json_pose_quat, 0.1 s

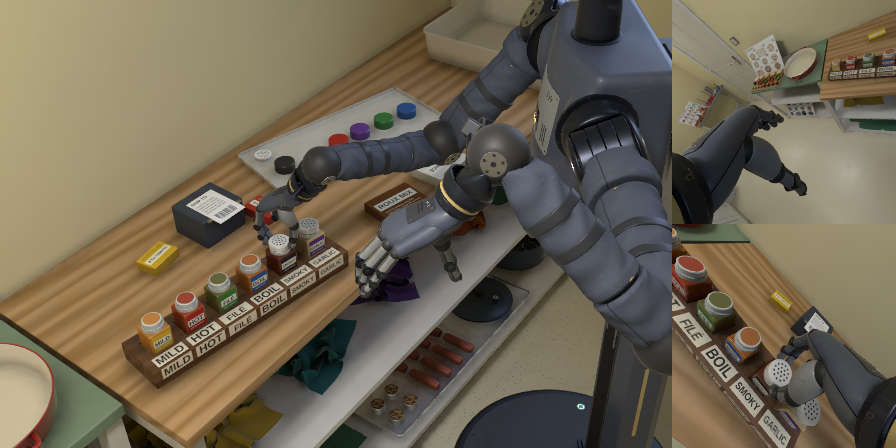R 620 -88 113, 1 3 -100, 90 -43 0, 40, tips 15 17 125, 24 72 126, 6 72 125, -10 43 56, -22 41 51. L 373 440 463, 0 0 -100, -100 0 0, 96, tips 15 12 123, 21 -106 124, 4 -106 125, -13 -107 122, -28 -104 102. Base. Camera 409 1328 1238, 5 -79 -61, -100 -1 -6
{"right": {"position": [0.620, -0.088, 0.113], "rotation": [0.008, -0.847, -0.531, -0.011], "gripper": 0.040, "thumb": [0.015, 0.017, 0.125], "index": [0.024, 0.072, 0.126], "middle": [0.006, 0.072, 0.125], "ring": [-0.010, 0.043, 0.056], "little": [-0.022, 0.041, 0.051]}, "left": {"position": [0.373, 0.440, 0.463], "rotation": [0.000, -0.707, 0.708, -0.001], "gripper": 0.096, "thumb": [0.015, 0.012, 0.123], "index": [0.021, -0.106, 0.124], "middle": [0.004, -0.106, 0.125], "ring": [-0.013, -0.107, 0.122], "little": [-0.028, -0.104, 0.102]}, "base": [0.000, 0.000, 0.000]}

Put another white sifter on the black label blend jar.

{"right": {"position": [0.620, -0.087, 0.113], "rotation": [0.009, -0.847, -0.531, -0.011], "gripper": 0.046, "thumb": [0.015, 0.014, 0.125], "index": [0.024, 0.076, 0.126], "middle": [0.006, 0.075, 0.125], "little": [-0.021, 0.041, 0.051]}, "left": {"position": [0.374, 0.440, 0.463]}}
